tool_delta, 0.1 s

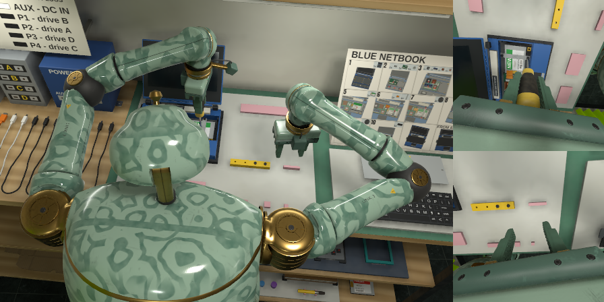R 200 871 650, -1 100 6, 100 1 9, 52. L -47 817 770, 1 100 0, -20 0 -98, 29. Base. Camera 1842, 3 80 60, 100 -3 0

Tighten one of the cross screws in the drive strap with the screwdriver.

R500500500 L494489494500499489471 B500500500
